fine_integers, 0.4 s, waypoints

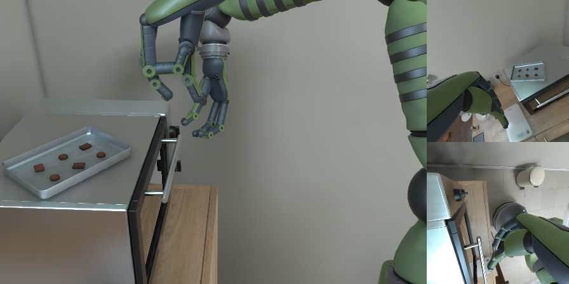R 530 -401 1081, 38 77 -51, -55 -25 -79, 29, tips 15 19 147, 23 63 144, 6 63 144. L 512 -97 1288, 0 0 -100, -100 0 0, 12, tips 16 -20 147, 15 -60 144, 6 -35 80. Camera 439 462 1526, 5 -87 -49, -100 -6 0
53047,-40063,108080,-19178,8689,-385,2884,1486,1891,14679,2286,6264,14393,601,6285,14366,51228,-9720,128806,-22210,22216,42,1221,1605,-2034,14661,1494,-6024,14352,613,-3487,7952

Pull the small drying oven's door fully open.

55301,-36855,105088,-17032,11643,-421,2892,1494,1864,14679,2287,6285,14400,601,6291,14409,51230,-9734,128802,-22204,22214,22,894,1444,-2070,14598,1459,-6080,14351,613,-3387,8152
